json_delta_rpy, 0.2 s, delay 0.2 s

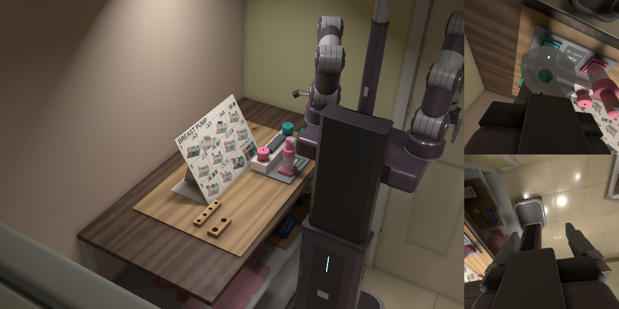R 285 -203 1139, 0 0 -100, 0 -100 0, 94. L 263 325 1034, 8 25 -97, -98 -15 -12, 32. Base. Camera -1554 -422 2250, 69 43 -58, 53 -85 0

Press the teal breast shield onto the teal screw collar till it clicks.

{"right": {"position": {"x": 2.0, "y": 2.0, "z": -0.2}}, "left": {"position": {"x": 1.8, "y": 1.8, "z": -1.1}, "rotation": {"roll": -0.1, "pitch": 0.1, "yaw": 0.0}, "grip": 0.70}, "base": {"forward": -0.1, "left": 0.3, "turn_left": 0.0}}
